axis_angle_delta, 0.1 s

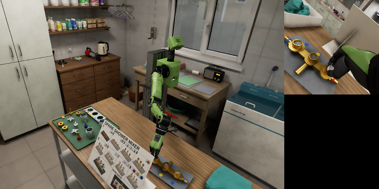R 579 -639 903, 0 0 -100, 34 -94 0, 16, tips 14 30 124, 23 59 125, 6 63 125, -10 43 56. Base. Camera 1152 -1264 1775, -67 57 -47, 63 77 3

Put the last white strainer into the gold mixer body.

position: 0.0 0.0 -0.3; rotation: -0.39 0.69 -0.61 0.1; gripper: 0.1; thumb: 0.0 1.4 -0.4; index: -0.1 -0.5 -0.2; middle: 0.0 -0.9 -0.4; ring: 0.0 0.0 0.0
base: 0.0 0.0 0.0
